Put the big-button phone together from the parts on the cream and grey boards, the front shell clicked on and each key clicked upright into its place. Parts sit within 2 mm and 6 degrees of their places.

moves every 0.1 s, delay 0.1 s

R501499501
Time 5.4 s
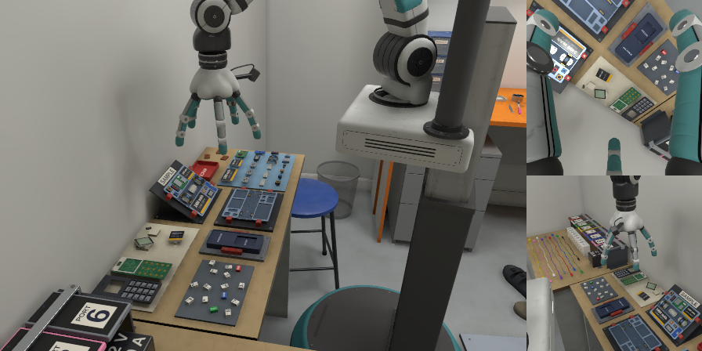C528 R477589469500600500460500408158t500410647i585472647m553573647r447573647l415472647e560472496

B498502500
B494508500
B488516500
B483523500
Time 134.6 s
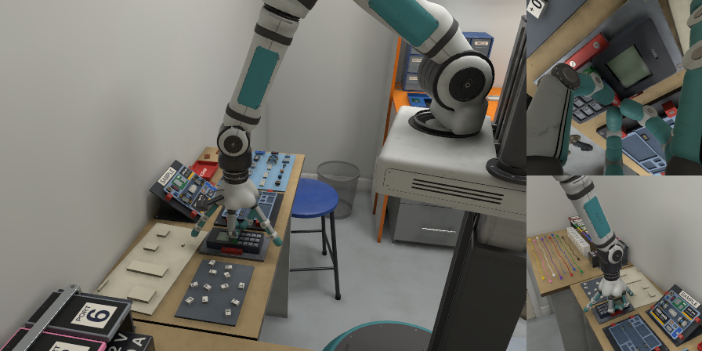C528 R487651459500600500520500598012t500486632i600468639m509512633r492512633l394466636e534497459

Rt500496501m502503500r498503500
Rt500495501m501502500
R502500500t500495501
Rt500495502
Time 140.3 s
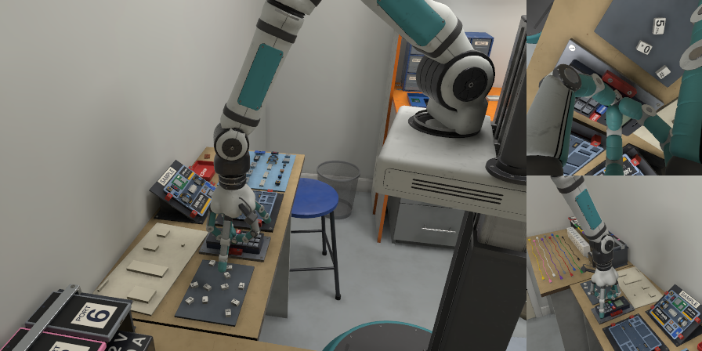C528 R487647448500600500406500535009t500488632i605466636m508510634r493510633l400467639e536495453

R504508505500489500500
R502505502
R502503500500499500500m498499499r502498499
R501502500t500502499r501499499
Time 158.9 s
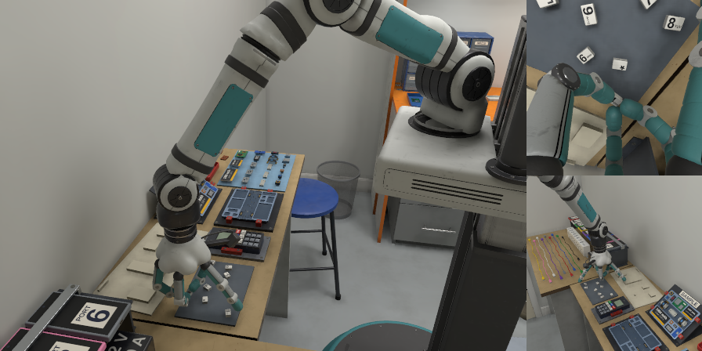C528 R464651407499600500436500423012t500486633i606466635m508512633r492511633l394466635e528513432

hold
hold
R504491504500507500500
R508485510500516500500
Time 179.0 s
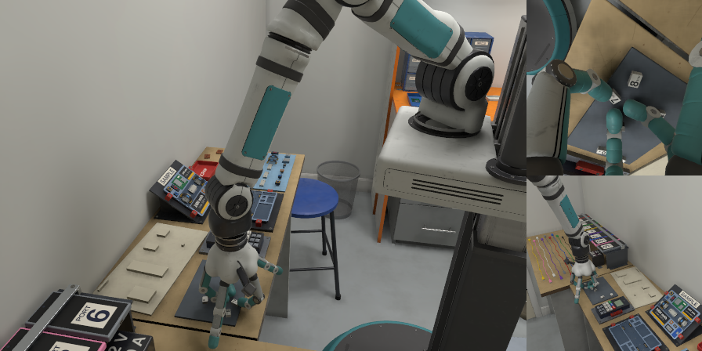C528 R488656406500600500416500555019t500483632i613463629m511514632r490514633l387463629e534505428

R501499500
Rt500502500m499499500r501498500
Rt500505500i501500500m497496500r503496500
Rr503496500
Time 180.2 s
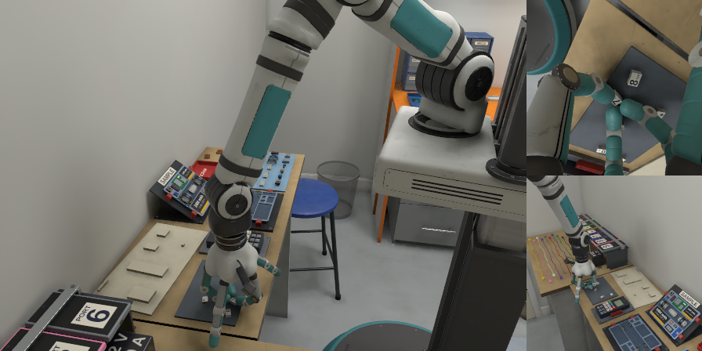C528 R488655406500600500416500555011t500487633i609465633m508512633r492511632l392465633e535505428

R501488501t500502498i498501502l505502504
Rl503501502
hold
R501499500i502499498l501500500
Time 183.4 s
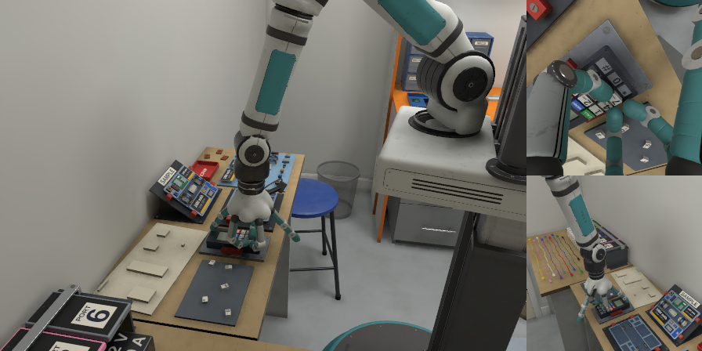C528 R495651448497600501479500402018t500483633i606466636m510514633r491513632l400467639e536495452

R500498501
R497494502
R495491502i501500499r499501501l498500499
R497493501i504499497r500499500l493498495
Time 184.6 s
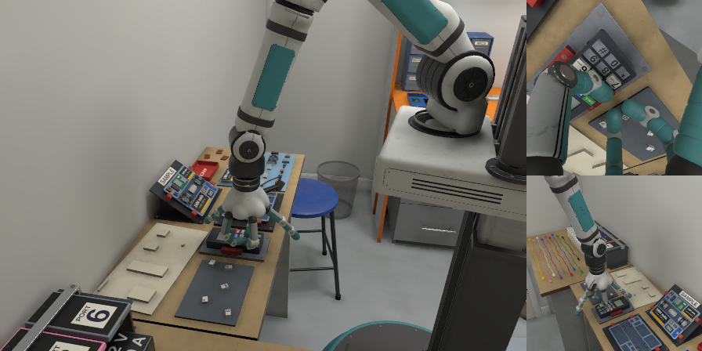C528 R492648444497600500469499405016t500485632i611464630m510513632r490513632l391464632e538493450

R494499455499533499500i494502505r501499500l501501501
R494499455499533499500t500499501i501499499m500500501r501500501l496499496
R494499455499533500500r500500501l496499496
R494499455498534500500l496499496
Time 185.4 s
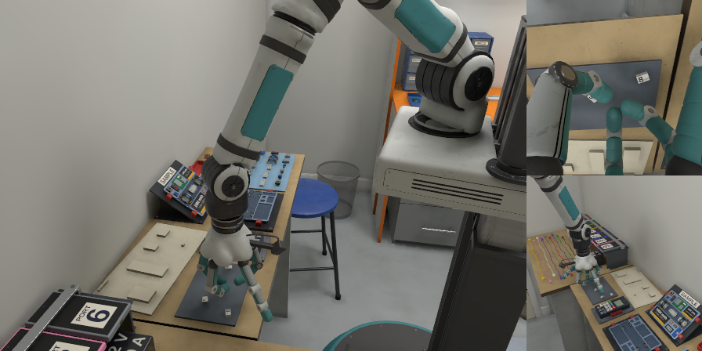C528 R485648404500600500403500476015t500485633i612463630m509512633r491513632l391465633e538501428

R499499487499510500500
hold
Rl498499498
R501498501500500500500
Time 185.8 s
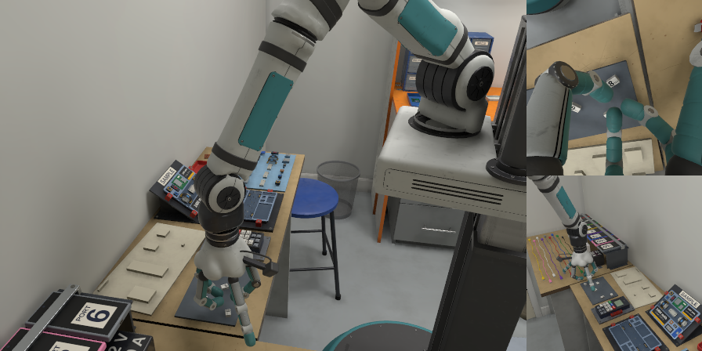C528 R484648399500600500401500489015t500485633i612463630m509512633r491513632l391465633e538502427

hold
Rl496499496
R501501501
R501510501
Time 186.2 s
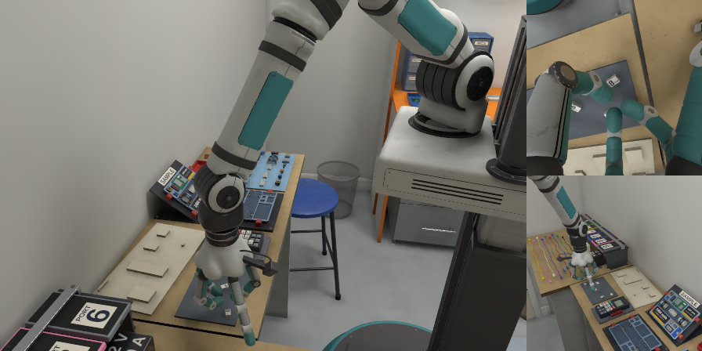C528 R484648399500600500401500489015t500485633i612463630m509512633r491513632l391465633e538502427

R501518501500499500500
R501519500
R501513500
R501508501
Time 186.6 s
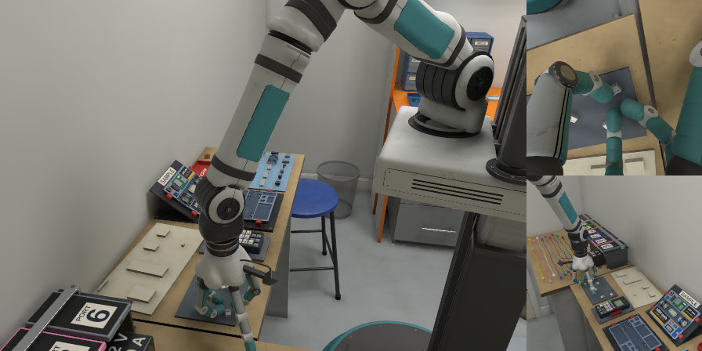C528 R484654399500600500401500488015t500485633i612463630m509512633r491513632l391465633e535506425

R501504501
hold
hold
Rt500502500m498498500r501499500
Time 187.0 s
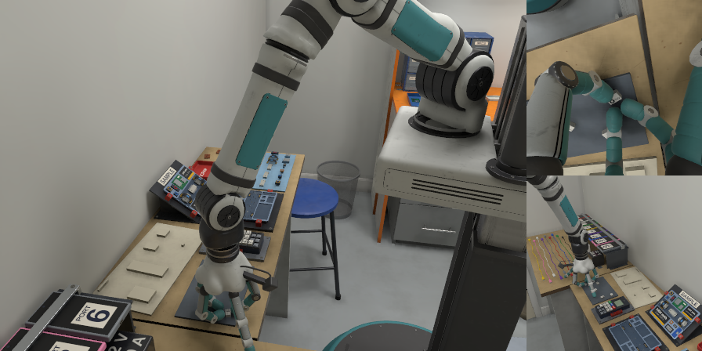C528 R484657399500600500401500488015t500485633i612463630m509512633r491513632l391465633e534508425

Rt500505500m497496500r503496500
Rt500505500m497495499
Rt500505500m497495499r503496500
Rt500501499m499499498r500499499
Rt500503497i499501501m498497497r502498498l498499498
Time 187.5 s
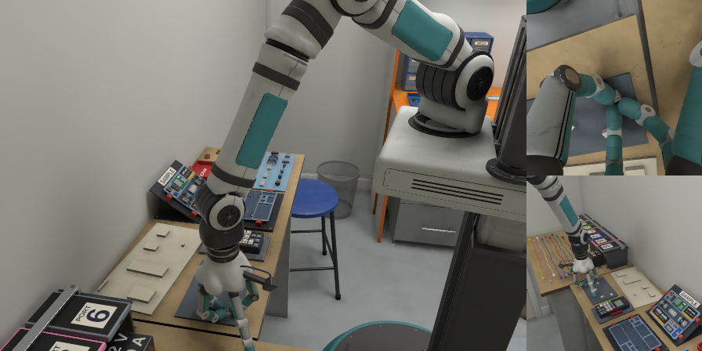C528 R484656399500600500401500488008t500488634i612463630m507510634r493510633l391465633e534508425

Ri497501503r502498497l500499500
R501496500i495502504l501500501
R501491500i495502504l502501501
R501485501i495502504l502501502
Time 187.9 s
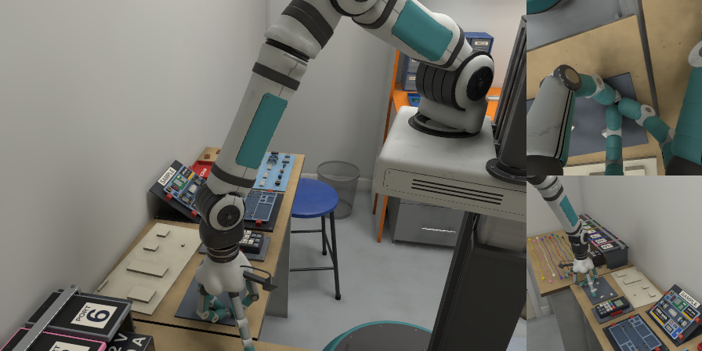C528 R484656399500600500401500488008t500488633i610464632m507510634r493510633l392465634e534508425

R502483501i494502505
R501488501i494502504l504501503
Ri496501503l501500501
R501499500
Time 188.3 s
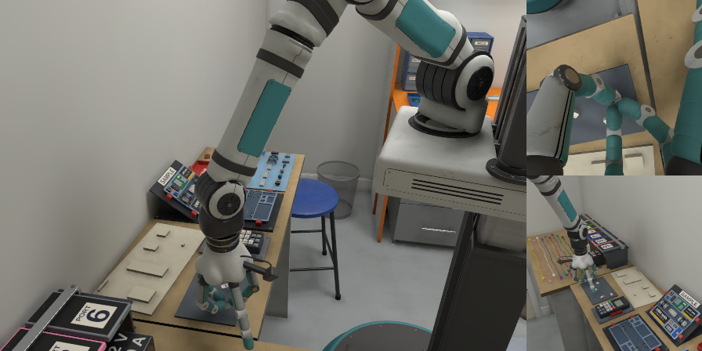C528 R485651399500600500401500488008t500488633i603467638m507510634r493510633l394466636e536504426

Ri498500501l500501500
Ri499500501l500501500
hold
R501494504500495500500i499500500l502500501
R503487509500487500500i501500499
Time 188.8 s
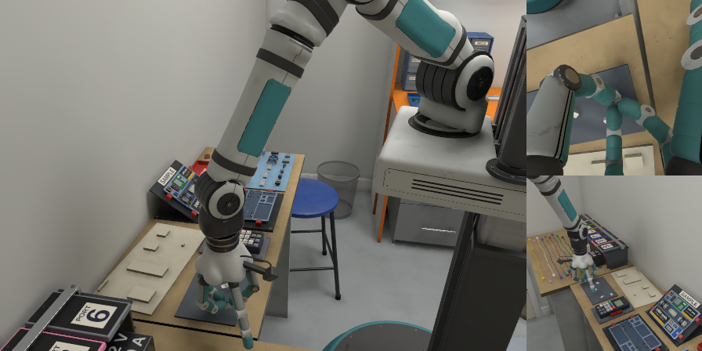C528 R485651399500600500401500487008t500488633i601467639m507510634r493510633l395467636e537504426

R505487518500474500500
R507493526500462500500i500501500l503501502
R507498531500455500500
R507499531500454500500
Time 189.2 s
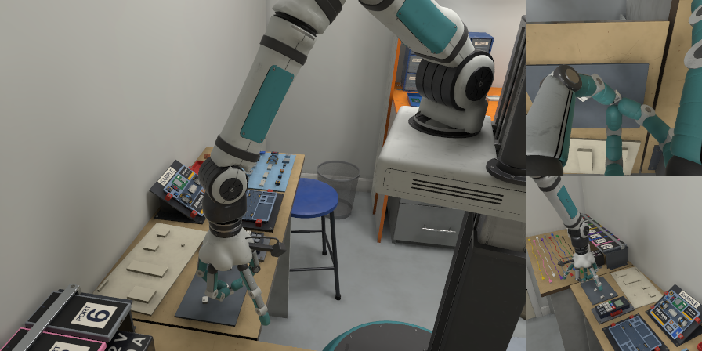C528 R486647406500600500412500453008t500488633i601467639m507510634r493510633l398467638e538500430

R507500531500454500500
R508499531500454500500
R507499530500454500500
R507499530501454500500
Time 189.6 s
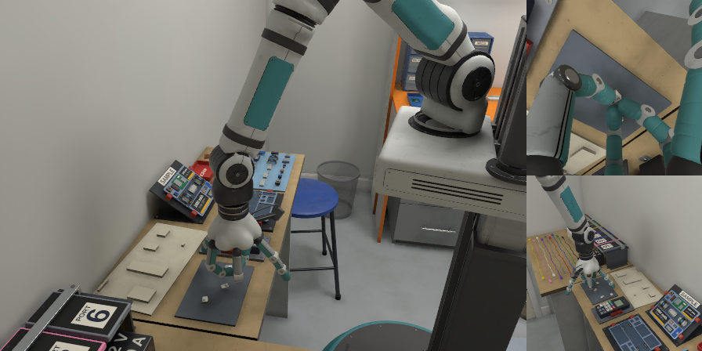C528 R489647421500600499469499405008t500488633i600468640m507510634r493510633l400468639e538496439

R507499531501454501500
R507499531500454501500
R508499531500454500500
R508499531500454500500
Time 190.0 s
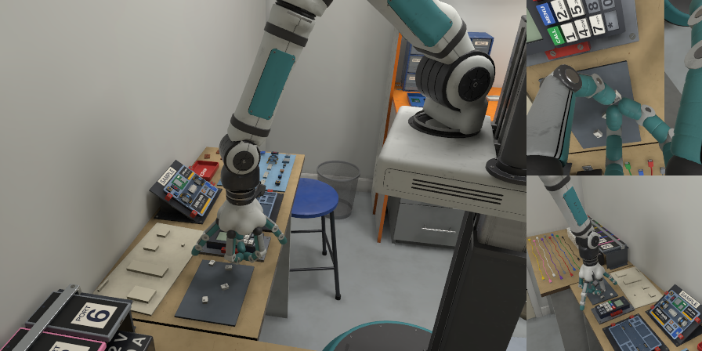C528 R492647434500600499536500407008t500488633i600468640m507510634r493510633l400468639e538494446

R507499530500454500500
R507499530501454500500
R507500529501456500500
R506504524500465500500
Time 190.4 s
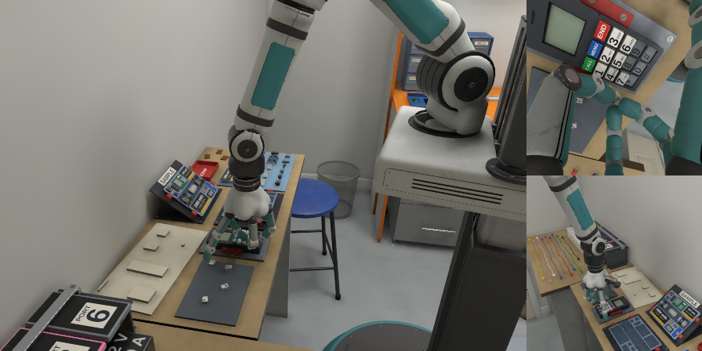C528 R494647445500600500582500443008t500488633i600468640m507510634r493510633l400468639e539492451

R504508516500476500500
R503508508500487500500
R502506503500495501500
R501503501
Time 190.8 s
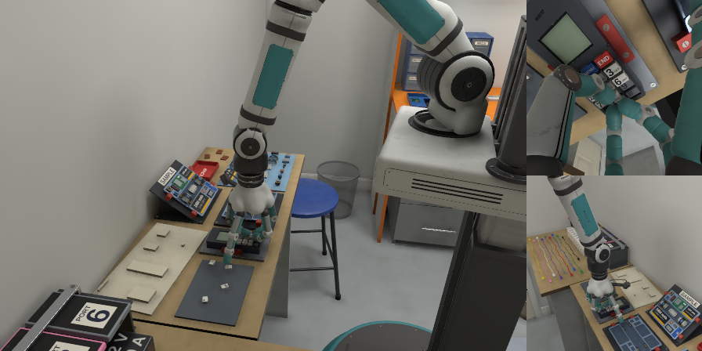C528 R496650452500600500598500479008t500488633i600468640m507510634r493510633l400468639e537494455

R501502500t500502498m499497498r502499499
Rt500501500m499499499r501499499
Rt500499501m500500499r500499500
Rt500498501m500500499r500500499
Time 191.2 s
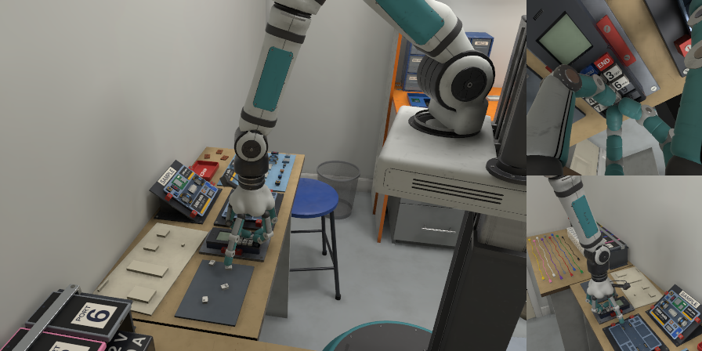C528 R496651452500600500598500480009t500489632i600468640m507511634r492511633l400468639e536494455

Rt500497501m501501500r499500499
Rt500497501r499501499
Rt500495502m502502500r498502500
Rt500495502
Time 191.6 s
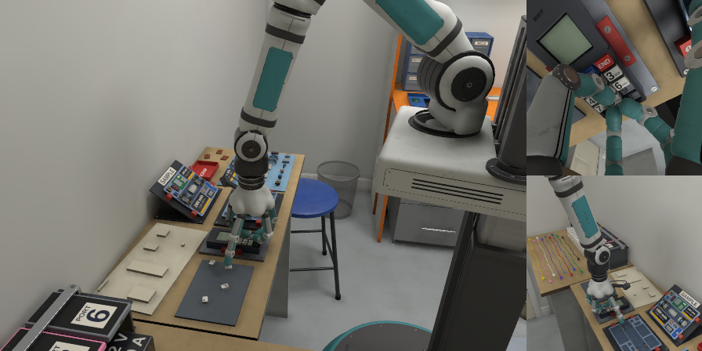C528 R496651452500600500598500480011t500488632i600468640m508511634r492511633l400468639e536495455

R502499500t500495502r500501500
R501495497
R500492494t500497502
R500493495t500500501i504499497l496499498
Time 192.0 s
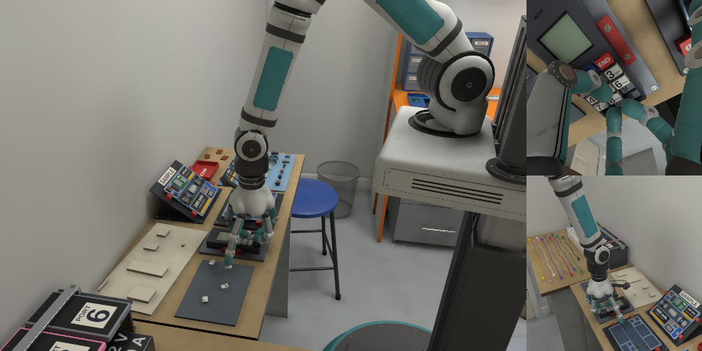C528 R496650451500600500598500480017t500483633i600468640m510513633r491513633l400468639e537493455

Rt500502500i508497494l492497494
Rt500502499i510496493m500500499l491497493
Ri508497494l493497494
R500499499500502500500t500501499i506498495l495498495
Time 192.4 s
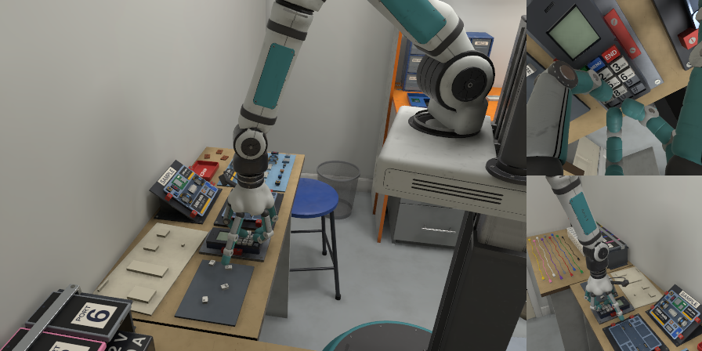C528 R496649451500600500598500479016t500484633i608465633m509513633r491513633l392465633e538493454

R497497489500509500500l497499497
R492495477500517500500i502499498l498499498
R487496464500527500500l497499498
R484498455500534500500l496499496
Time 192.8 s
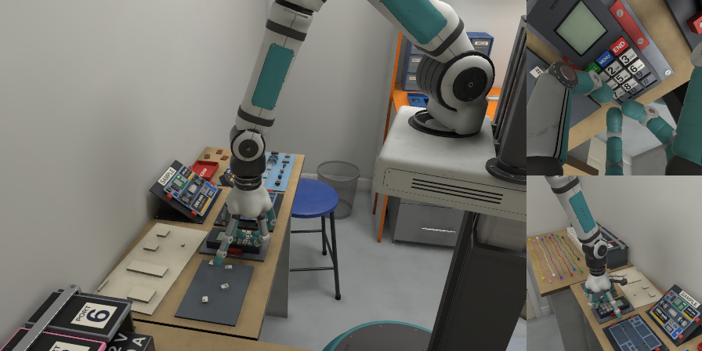C528 R493648444500600500592500462015t500484633i612464630m509513633r491513633l390464631e537494449

R481499451500538500500l498500498
R482499452500538500500
R485499459499532500500
R489499469499525500500
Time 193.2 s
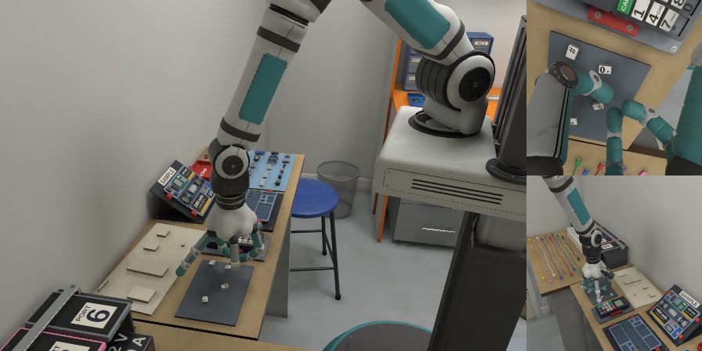C528 R485648423500600501560500420015t500485633i612463629m509513633r491513633l387464629e536499438

R494499483499515500500
R499499495500505501500
hold
hold
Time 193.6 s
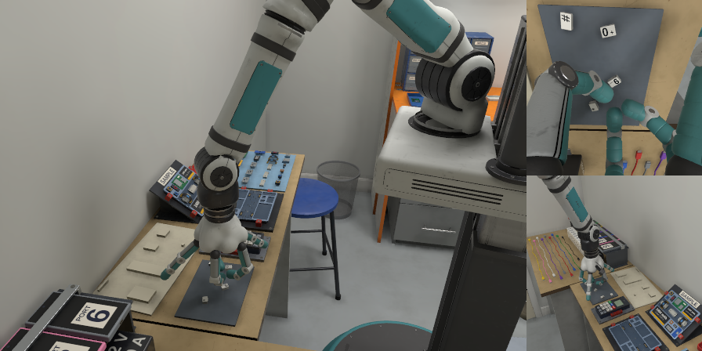C528 R482648417500600500544500410015t500485633i612463629m509513633r491513633l387464629e535500436

R501509500499501500500
R501518500499503500500
R501519500
R501513500
